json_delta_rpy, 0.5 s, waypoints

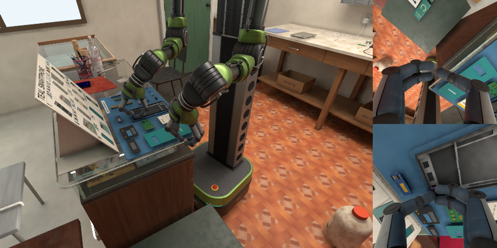R 535 -24 18, 16 2 -99, -88 45 -14, 0, tips 0 -8 129, 12 9 132, -12 6 130. L 525 276 58, 0 0 -100, 40 -92 0, 4, tips 0 11 129, 12 -10 131, -12 -10 131. Base. Camera 862 657 501, -54 -60 -59, -73 69 -3

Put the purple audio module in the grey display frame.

{"right": {"position": {"x": 0.0, "y": -1.2, "z": -1.9}, "rotation": {"roll": 4.1, "pitch": 1.7, "yaw": -2.3}, "thumb": {"thumb_x": 0.0, "thumb_y": 2.1, "thumb_z": -1.1}, "index": {"index_x": 0.0, "index_y": -4.5, "index_z": -2.4}, "middle": {"middle_x": 0.0, "middle_y": 0.3, "middle_z": 0.2}}, "left": {"position": {"x": 0.0, "y": 0.0, "z": 0.1}, "rotation": {"roll": 0.0, "pitch": -0.1, "yaw": 0.0}, "thumb": {"thumb_x": 0.0, "thumb_y": -0.2, "thumb_z": 0.3}, "index": {"index_x": 0.0, "index_y": -0.3, "index_z": 0.2}, "middle": {"middle_x": 0.0, "middle_y": -0.3, "middle_z": 0.2}}, "base": {"forward": 0.2, "left": -0.1, "turn_left": 0.0}}
